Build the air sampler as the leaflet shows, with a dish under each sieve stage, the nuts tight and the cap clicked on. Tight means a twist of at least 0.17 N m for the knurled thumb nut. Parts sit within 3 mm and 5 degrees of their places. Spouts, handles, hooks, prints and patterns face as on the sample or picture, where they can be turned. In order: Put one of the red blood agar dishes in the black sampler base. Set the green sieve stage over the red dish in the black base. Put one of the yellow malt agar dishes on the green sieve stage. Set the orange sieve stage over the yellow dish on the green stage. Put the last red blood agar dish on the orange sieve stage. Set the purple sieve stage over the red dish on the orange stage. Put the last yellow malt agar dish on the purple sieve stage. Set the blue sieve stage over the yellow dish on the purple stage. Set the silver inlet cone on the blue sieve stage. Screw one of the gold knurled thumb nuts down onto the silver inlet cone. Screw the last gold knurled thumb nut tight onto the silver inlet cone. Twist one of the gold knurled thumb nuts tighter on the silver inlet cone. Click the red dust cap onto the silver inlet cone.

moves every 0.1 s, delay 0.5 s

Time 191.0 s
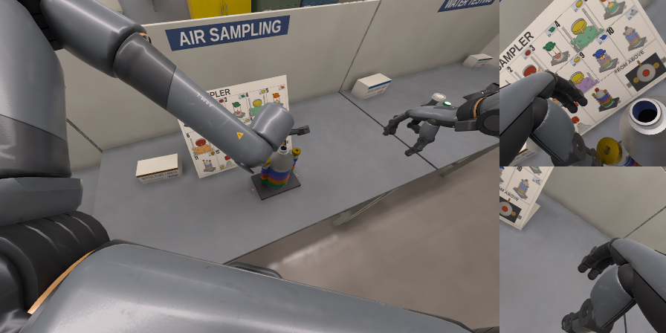C555 R607587333500600500483500599065t517506623i527588625m506588625r487541567e623525221 L504604339500600500535500406069t514497623i527413625m506412625r487460566e435508314

L487512481t499501500
L473506495t498501500
L472502512
L480501523
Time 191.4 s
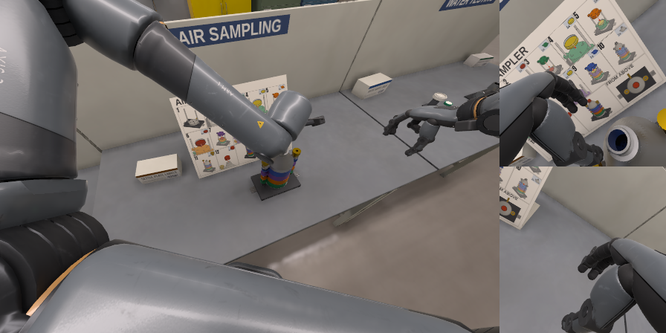C555 R607587333500600500483500599065t517506623i527588625m506588625r487541567e622525220 L513600339500600500535500406064t518492623i527413625m506412625r487460566e440506313

L500499526
L520498522t502495501
L528490508t504497501e522496501
L526484491t506501501
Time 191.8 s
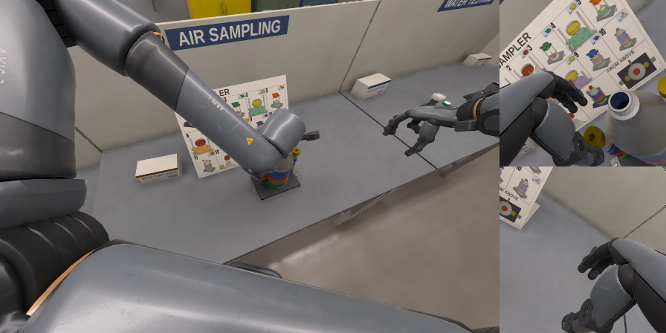C555 R607587333500600500483500599065t517506623i527588625m506588625r487541567e622525220 L507604333500600500535500406067t517496623i527413625m506412625r487460566e440507314

L517495476t504504500
L506510470t501503500
L488512480t499502500
L474506496
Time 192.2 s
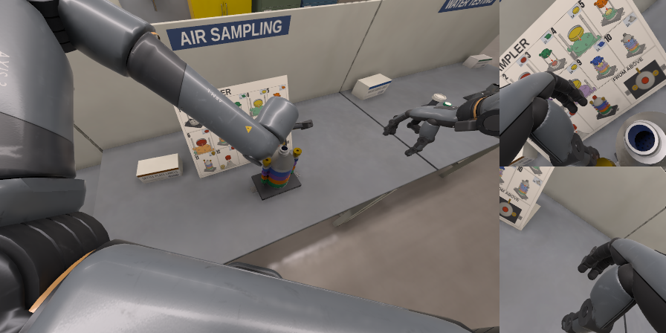C555 R607587333500600500483500599065t517506623i527588625m506588625r487541567e623525220 L508603342500600499535500406062t513490623i527412625m506412625r487460566e438508314

L472502512e475498496
L480501523e481499497
L500499526e498502501
L520498522t502495500e515505505
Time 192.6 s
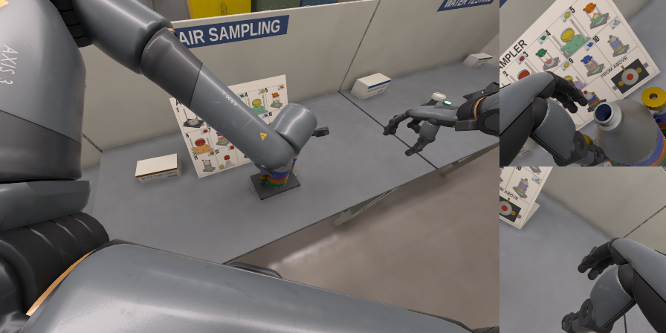C554 R607587333500600500483500599065t517506623i527588625m506588625r487541567e622525221 L513603333500600500535500406065t518493624i527413625m506412625r487460566e443507315

L528489508t504496500e520498502
L526483491t507501500
L518495476t504503500
L506511470t501503500
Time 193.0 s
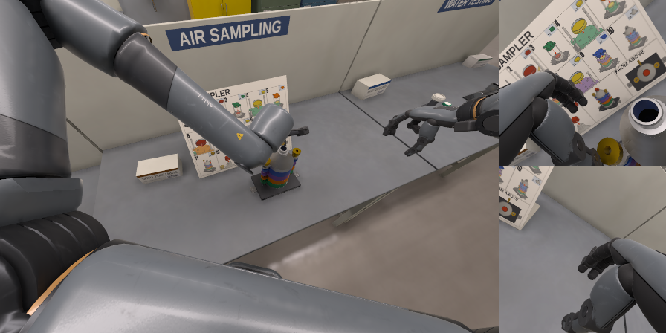C555 R607587333500600500483500599065t517506623i527588625m506588625r487541567e623525221 L504604339500600500535500406069t515497624i527412625m506412625r487460566e436507313

L488513480t499502500
L474506496
L472502513e474498495
L480501523e480499496
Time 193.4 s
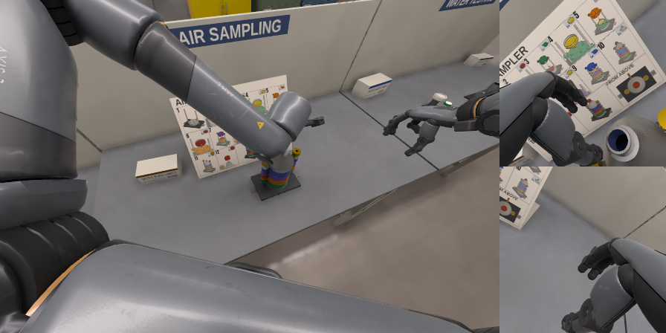C555 R607587333500600500483500599065t517506623i527588625m506588625r487541567e622525220 L512600339500600500535500406063t518491624i527412625m506412625r487460566e440506313

L500499526e498502501
L520497522t502494501e515503505
L527489508e520498502
L526484491t507501501e517493498
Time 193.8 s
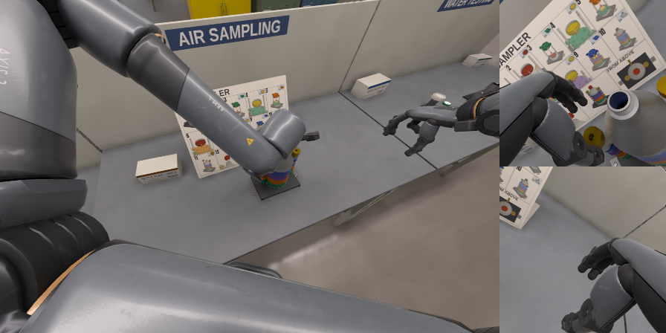C555 R607587333500600500483500599065t517506623i527588625m506588625r487541567e622525220 L507604333500600500535500406067t517496624i527412625m506412625r487460566e440507314

L518495477t504503500e516496499
L507510471t502504500e515502502
L488512480t499502499
L474507495
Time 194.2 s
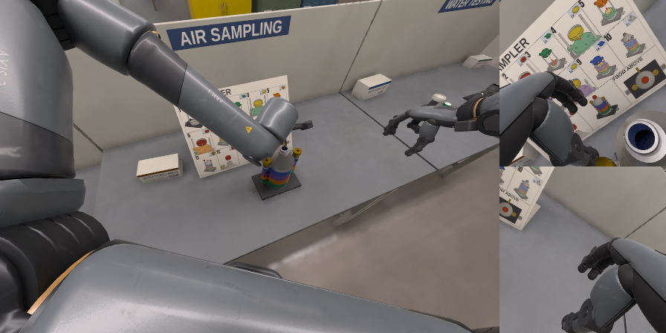C555 R607587333500600500483500599065t517506623i527588625m506588625r487541567e623525220 L508603342500600500535500406062t513490624i527412625m506412625r487460566e439508314

L472502512
L480500523
L500499526
L520498523t502496501e517502504
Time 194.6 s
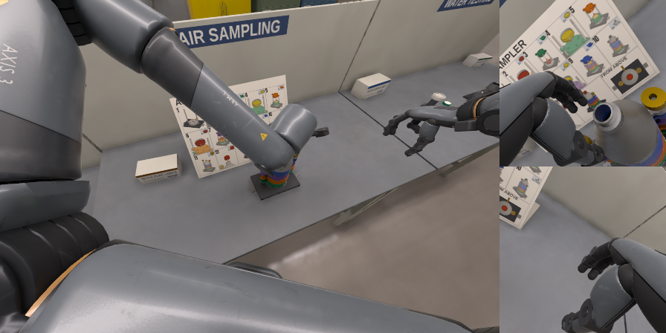C554 R607587333500600500483500599065t517506623i527588625m506588625r487541567e622525221 L513603334499600500535500406064t519493624i527412625m506412625r487460566e444506314

L527490508t504497501e522496501
L526483491t506501501e518492497
L518495476t504504501e516496499
L507511470t501503500e515502502
